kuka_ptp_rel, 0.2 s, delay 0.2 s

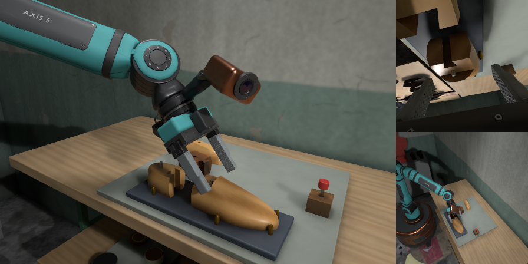R joints 7 2 107 -35 44 59, 756 -175 925, 44 -46 -77, 72 70 -1, 88. Base. Camera 616 -585 1156, 23 92 -33, 97 -23 3

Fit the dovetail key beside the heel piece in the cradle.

PTP_REL {A1 -4.53, A2 -0.17, A3 -1.04, A4 -0.63, A5 5.60, A6 5.41}
